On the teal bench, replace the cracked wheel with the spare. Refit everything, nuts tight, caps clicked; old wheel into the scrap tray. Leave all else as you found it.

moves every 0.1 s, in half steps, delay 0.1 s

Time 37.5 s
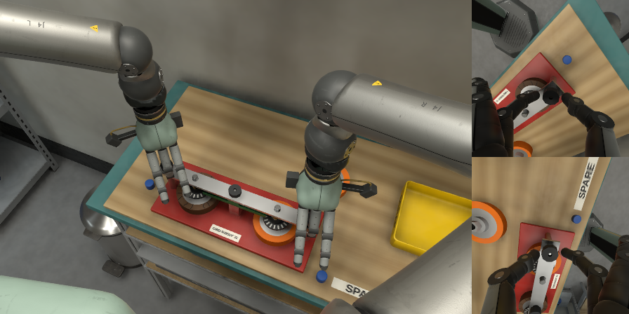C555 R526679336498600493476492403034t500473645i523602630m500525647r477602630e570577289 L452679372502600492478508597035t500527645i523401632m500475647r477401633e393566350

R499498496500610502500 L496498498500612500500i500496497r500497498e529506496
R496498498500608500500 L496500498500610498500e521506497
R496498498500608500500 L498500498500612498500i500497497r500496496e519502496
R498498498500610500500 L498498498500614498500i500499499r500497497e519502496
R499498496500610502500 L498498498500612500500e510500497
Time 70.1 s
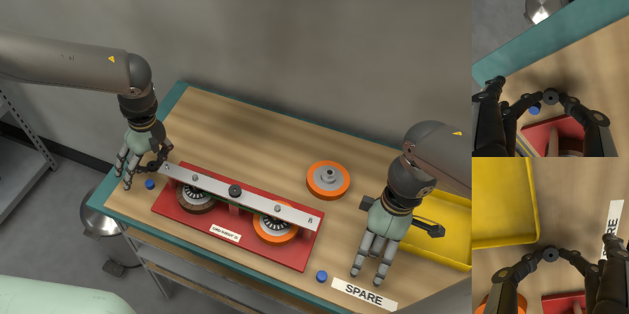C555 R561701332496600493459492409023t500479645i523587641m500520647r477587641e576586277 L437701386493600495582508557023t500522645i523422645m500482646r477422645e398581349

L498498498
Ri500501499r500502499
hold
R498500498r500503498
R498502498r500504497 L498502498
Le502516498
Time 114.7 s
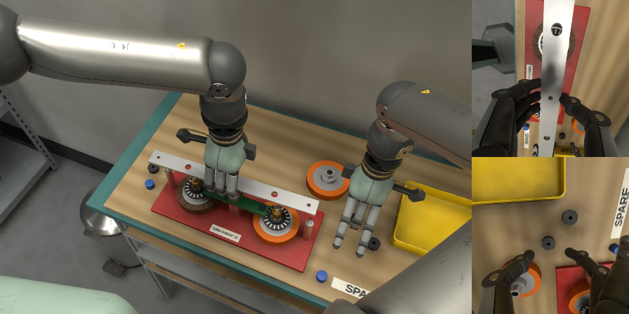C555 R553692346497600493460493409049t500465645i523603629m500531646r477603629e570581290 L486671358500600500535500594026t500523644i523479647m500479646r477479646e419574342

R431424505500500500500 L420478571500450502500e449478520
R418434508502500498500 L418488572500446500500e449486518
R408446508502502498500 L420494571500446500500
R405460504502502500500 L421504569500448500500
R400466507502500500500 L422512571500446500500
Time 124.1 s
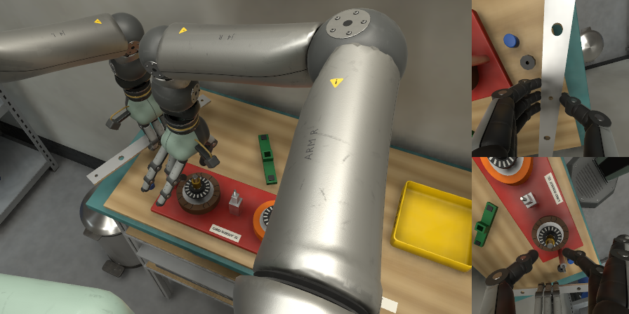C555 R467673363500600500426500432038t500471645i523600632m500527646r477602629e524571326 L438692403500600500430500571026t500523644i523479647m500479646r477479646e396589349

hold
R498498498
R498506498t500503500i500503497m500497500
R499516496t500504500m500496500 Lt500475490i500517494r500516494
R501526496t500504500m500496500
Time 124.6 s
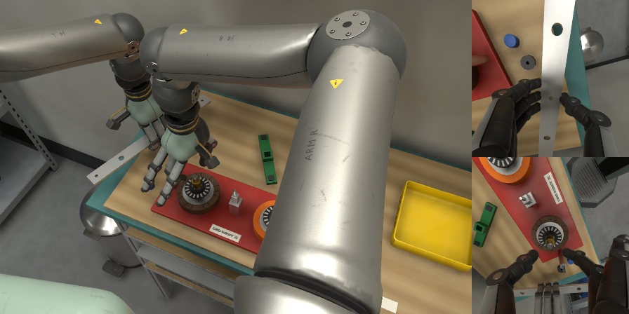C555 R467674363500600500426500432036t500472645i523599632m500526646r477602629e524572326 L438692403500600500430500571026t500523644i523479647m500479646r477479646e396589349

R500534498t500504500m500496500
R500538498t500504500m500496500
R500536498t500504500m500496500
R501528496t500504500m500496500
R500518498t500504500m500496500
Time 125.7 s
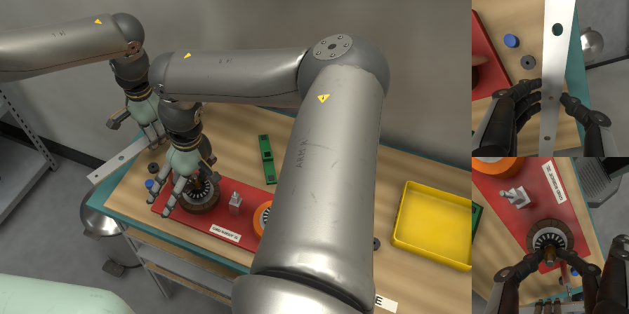C555 R467686363500600500426500432016t500482645i523599632m500516647r477602629e522580327 L438692403500600500430500571026t500523645i523480647m500480646r477480646e396589349

R500480498t500508497i500497503m500488495r500494505 Li500516494m500515494r500514495
R500472498t500508497i500494504m500489496r500494505
R498464498i500494505r500494505
R498458498i500493505r500493505
R509454507500512500500i500493504r500493504
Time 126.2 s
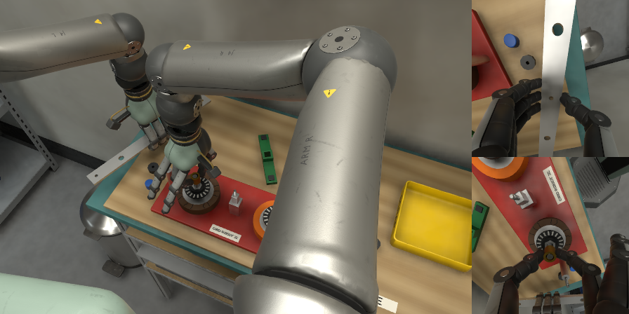C555 R467680363500600500426500432014t500483644i523594636m500514646r477596635e524576327 L438692403500600500430500571026t500523645i523480647m500480646r477480646e396589349

R524456521500534500500r500493504
R543468542500562500500i500494503r500493504e506482497
R563492560500588500500i500493504r500494504e498488500
R572518572500600500500i500493504r500494503
R568544567500598500500i500494503r500494503
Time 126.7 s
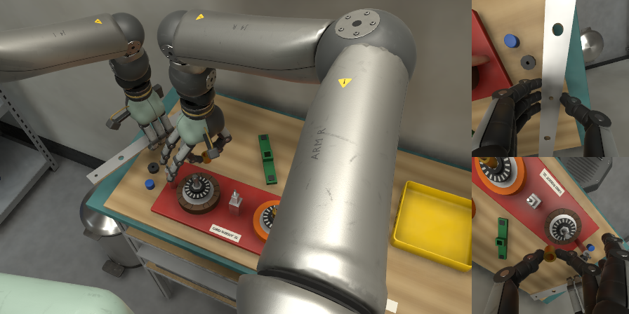C555 R476672372500600500405500470014t500483644i523584642m500514646r477585641e526571326 L438692403500600500430500571026t500523645i523480647m500480646r477480646e396589349

R557566556500582500500r500494503
R543584542502564500500
R527586526502542498500
R515580510502522498500
R504560502502508500500
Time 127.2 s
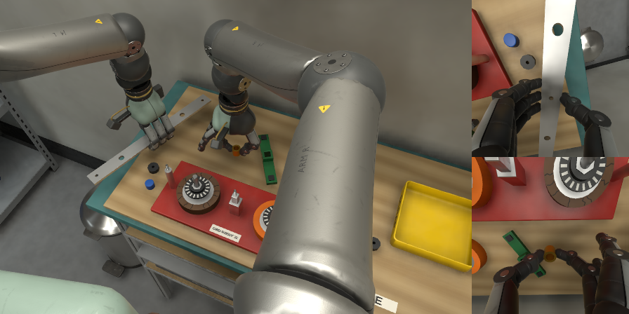C555 R490691386500600499408500538014t500483644i523579645m500514646r477578645e522587327 L438692403499600500430500571026t500523645i523480647m500480646r477480646e396589349

R500542498
R499526496
R499516496
R499508496
R499502496
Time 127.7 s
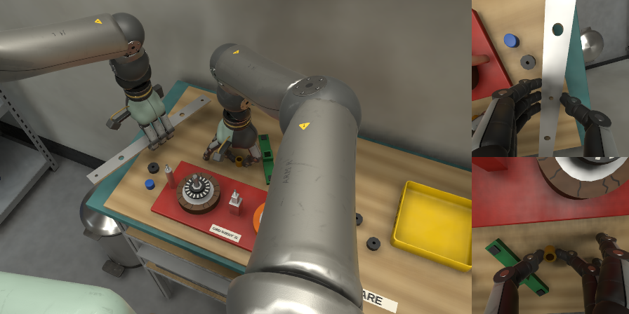C555 R490702387500600500409500542014t500483644i523579645m500514646r477578645e518595327 L438692403500600500430500571026t500523645i523480647m500480646r477480646e396589349

hold
hold
R499500496500498498500t500504499m500495498
R501500496500496498500t500499500m500499500
Rm500501500
Rt500499500
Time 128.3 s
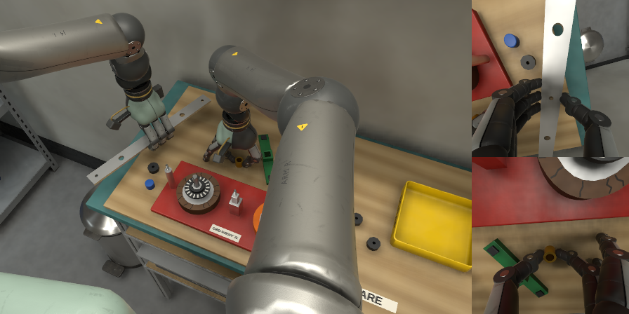C555 R490703387500600500409500540015t500482644i523579645m500515646r477578645e517595327 L438692403499600500430500571026t500523645i523480647m500480646r477480646e396589349

R499498496t500499500m500501500
Rt500499500m500501500
R500492498t500494500i500502499m500505500r500502499
R500486498t500490500i500512493m500510500r500512494
R499474496t500488500i500516491m500512500r500514492
R499462494500498500500t500487501i500516490m500513501r500514492
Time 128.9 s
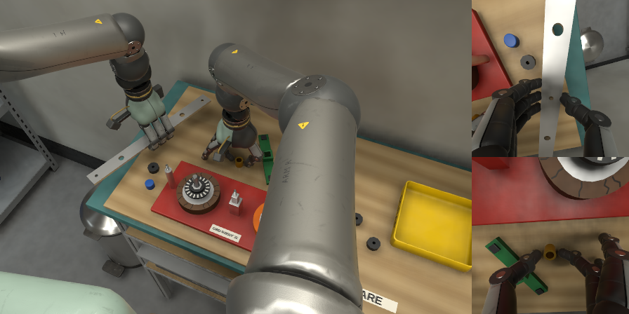C555 R490701387501600500408500540030t500475644i523585641m500522646r477584642e518594327 L438692403499600500430500571026t500523645i523480647m500480646r477480646e396589349

R495442491500490500500t500487501i500512492m500513501r500513491e512462504
R488424486500480500500t500487500i500508493m500513500r500511492e516444500
R475414473500454500500t500487500i500506495m500512500r500508494
R461416459500430500500m500509500
R452428448498410500500m500506500
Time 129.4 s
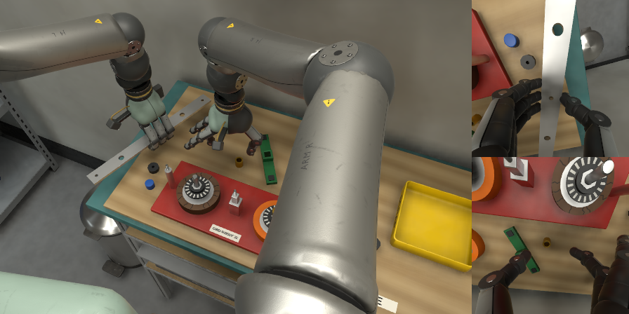C555 R487683383500600501401500515066t500457645i523602630m500541647r477602630e524582327 L438692403499600500430500571026t500523645i523480647m500480646r477480646e396589349

R447446441498398500500r500502498
R445466441498396500500r500502498e490456501
R445488443498398500500e481466504
R446516447500402500500e471486508
R454542452500416500500
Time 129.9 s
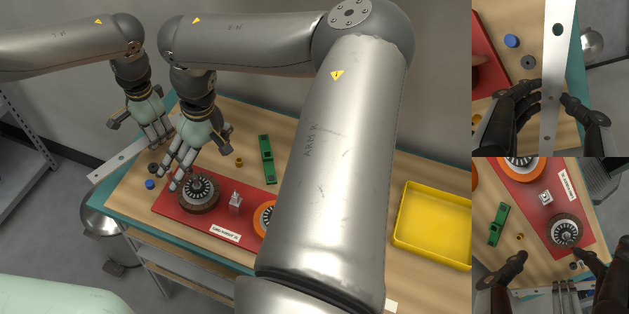C555 R473674368500600500430500428074t500454645i523603629m500545647r477601631e525568326 L438692403499600500430500571026t500523645i523480647m500480646r477480646e396589349

R474550468500448500500
R490546485500476500500
R497526496
Rr500503497
hold
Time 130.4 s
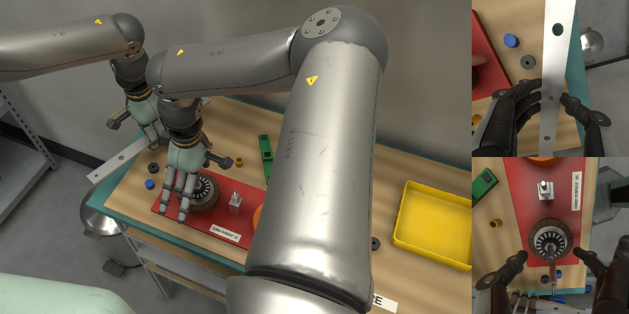C555 R467684363500600500458500409074t500454645i523603629m500545647r477601631e520572328 L438692403499600500430500571026t500523645i523480647m500480646r477480646e396589349

R501498496
hold
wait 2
R501498496
hold
R501498496
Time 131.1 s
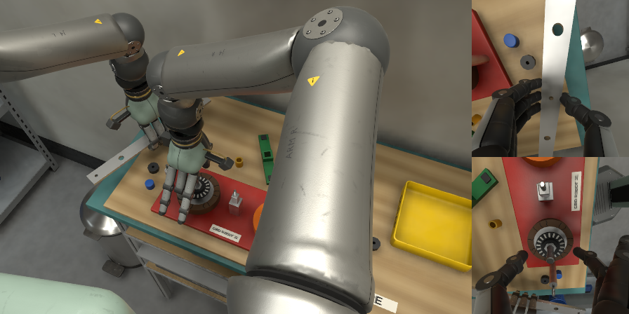C555 R468684363500600500458500409074t500454645i523603629m500545647r477601631e520572328 L438692403500600500430500571026t500523645i523480647m500480646r477480646e396589349

hold
hold
R498508498t500503500m500497500r500502498
R498518498t500504500m500495500
R499526496t500504500
R498526498t500504500m500495500
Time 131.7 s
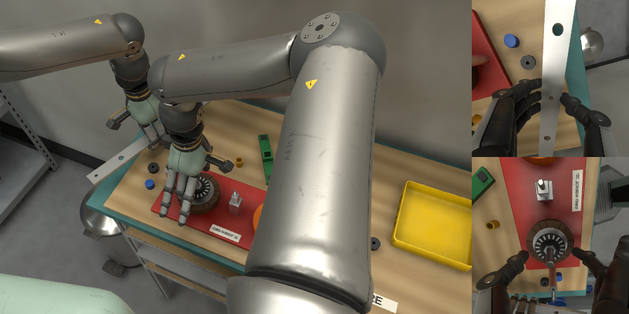C555 R467687363500600500458500409069t500456645i523603629m500542647r477600631e520573328 L438692403500600500430500571026t500523645i523480647m500480646r477480646e396589349

R500522498t500504500m500495500
R500514498t500505500m500495500
R501506496t500505500m500495500
Rt500505500m500495500
Rt500505500m500495500
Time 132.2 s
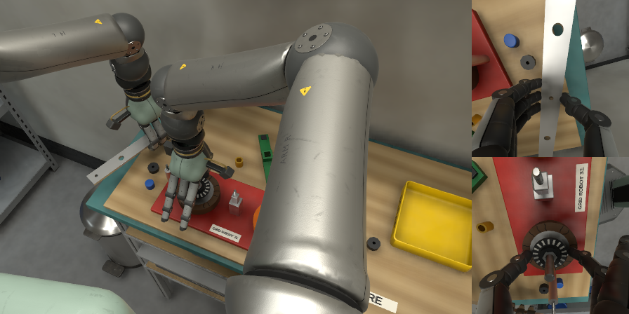C555 R467691363500600500458500409057t500461645i523603629m500535647r477600632e519577328 L438692403500600500430500571026t500523645i523480647m500480646r477480646e396589349

Rt500501500m500497500
Rt500504499i500498502m500492499r500501499
Rt500506499i500494505m500489498r500497503
Ri500493506r500494505
R500496498t500508499i500493505m500489498r500493505
R500490498i500494505r500493505
R498480498i500493505
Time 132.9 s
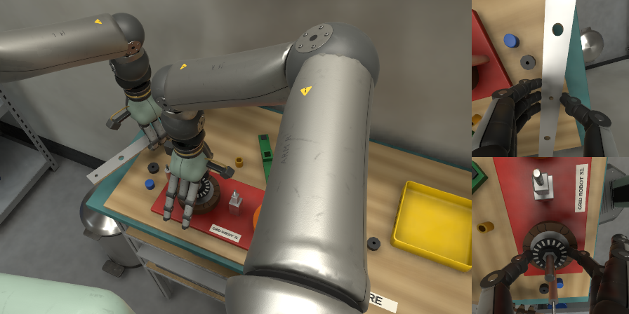C555 R468691363500600500458500409053t500463645i523595636m500533647r477593637e519577328 L438692403500600500430500571026t500523645i523480647m500480646r477480646e396589349

R499468496i500493504r500494504
R499458496
R500450498i500495503r500495503
R502446498i500493504e502466496
R520452503e513462492
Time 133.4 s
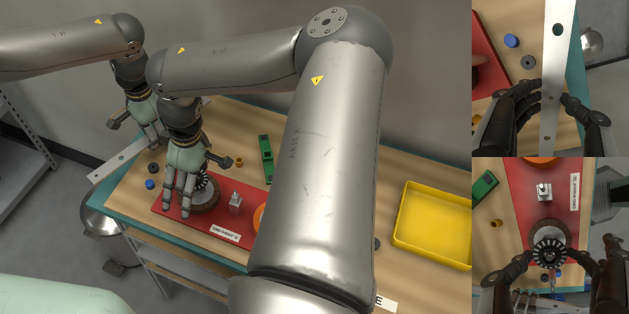C555 R468681363500600500458500409053t500463645i523586641m500533647r477586642e521571327 L438692403500600500430500571026t500523645i523480647m500480646r477480646e396589349

R542462503r500498501e528476487
R569474509e545484482
R593480512i500498501r500498501e551484476
R601488513
R601494513r500498501
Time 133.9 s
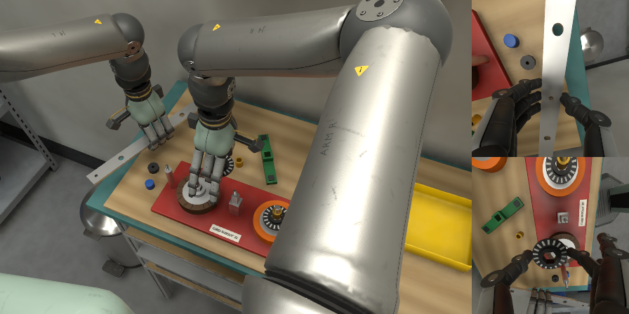C555 R485673366500600500458500409053t500463645i523580644m500533647r477584643e531563323 L438692403500600500430500571026t500524645i523480647m500480646r477480646e396589349

R599498513 Lt500473489
R599502515
R601506515500500498500e541520477
R599510515i500499500r500498501e535524480
R599516515e533534482
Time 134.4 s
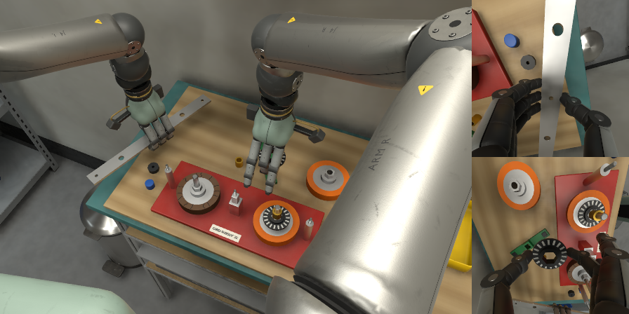C555 R512674370500600500458500409053t500463645i523580645m500533647r477582644e545564315 L438692403500600500430500571026t500523645i523480647m500480646r477480646e396589349

R595524514e526536485
R591534512
R581542510
R552542507e499542504
R526538501e497544506
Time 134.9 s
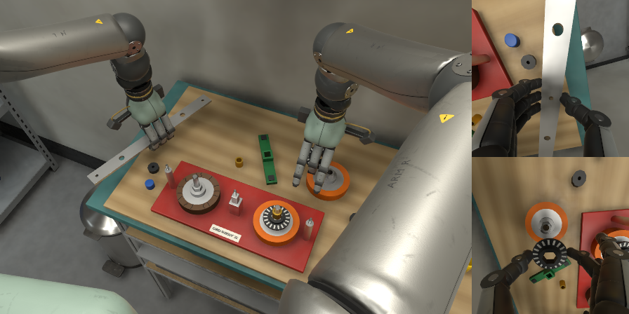C555 R537683374499600499458499409053t500463645i523579645m500533647r477581644e552572311 L438692403499600500430500571026t500523645i523480647m500480646r477480646e396590349

R508522499
hold
hold
hold
hold
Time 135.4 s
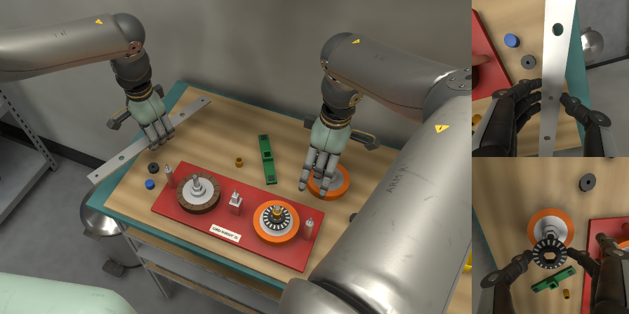C555 R538688375500600500458500409053t500463645i523579645m500533647r477581644e552578311 L438692403499600500430500571026t500523645i523480647m500480646r477480646e396589349

hold
hold
R496496498
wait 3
R505504491500496500500
R516510484500494500500
R521514480500494500500
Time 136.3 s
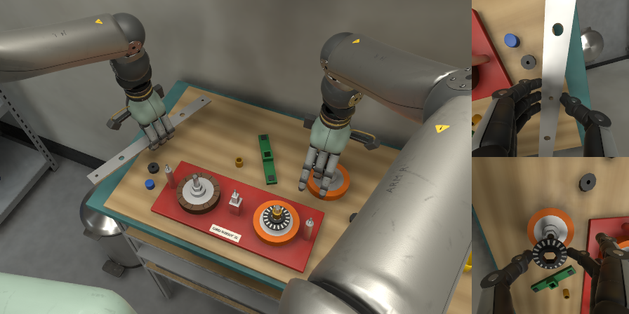C555 R539688374500600500459500409053t500463645i523579645m500533647r477581644e553578310 L438692403499600500430500571026t500523645i523480647m500480646r477480646e396589349

R518514484502494500500
R511512489
R503506494500498500500
R496502498
hold
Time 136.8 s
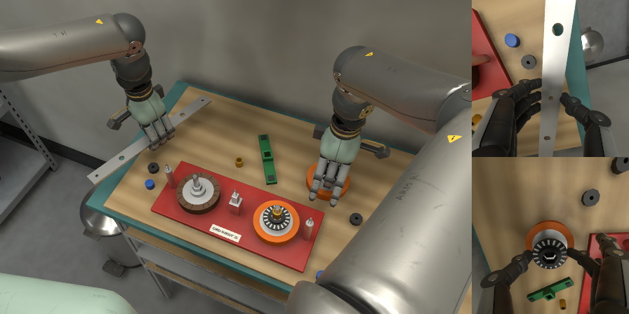C555 R543692371499600500463500407053t500463645i523579645m500533647r477581644e555579308 L438692403499600500430500571026t500523645i523480647m500480646r477480646e396589349

hold
hold
R498500498
R498502498
R498504498
R498502498
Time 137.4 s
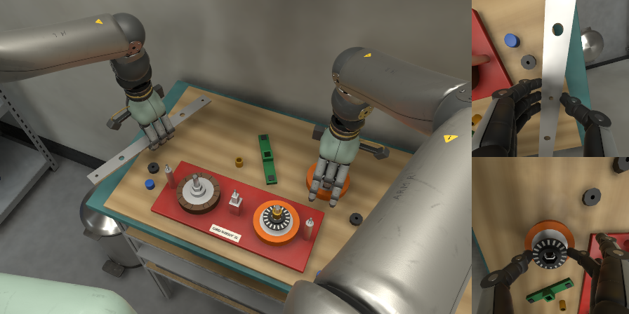C555 R543693371499600500463500407053t500463645i523579645m500533647r477581644e555580308 L438692403499600500430500571026t500523645i523480647m500480646r477480646e396589349

R496502498
hold
R498500498
hold
hold
